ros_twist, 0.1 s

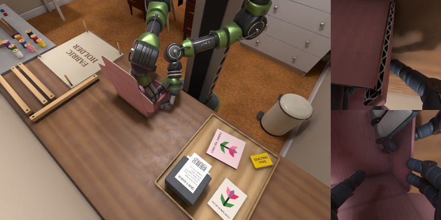R 530 60 81, 2 26 -97, -1 97 26, 56, tips 0 -37 145, 12 36 146, -12 36 146. L 494 101 30, 58 -12 -81, 9 99 -9, 10, tips 0 12 144, 12 -16 145, -12 -14 145. Base. Camera 824 408 690, -41 -34 -84, -65 76 1

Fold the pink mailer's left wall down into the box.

right_twist: {linear: {x: 0.002, y: -0.008, z: -0.042}, angular: {x: 0.04, y: -0.01, z: -0.01}}
right_gripper: {position: 0.055}
right_thumb: {thumb_x: 0.000, thumb_y: 0.000, thumb_z: 0.000}
right_index: {index_x: 0.000, index_y: 0.000, index_z: 0.000}
right_middle: {middle_x: 0.000, middle_y: 0.000, middle_z: 0.000}
left_twist: {linear: {x: -0.005, y: -0.002, z: -0.003}, angular: {x: 0.05, y: 0.00, z: 0.04}}
left_gripper: {position: 0.000}
left_thumb: {thumb_x: 0.000, thumb_y: 0.000, thumb_z: 0.000}
left_index: {index_x: 0.000, index_y: 0.000, index_z: 0.000}
left_middle: {middle_x: 0.000, middle_y: 0.000, middle_z: 0.000}
cmd_vel: {linear: {x: 0.000, y: 0.000}, angular: {z: 0.00}}
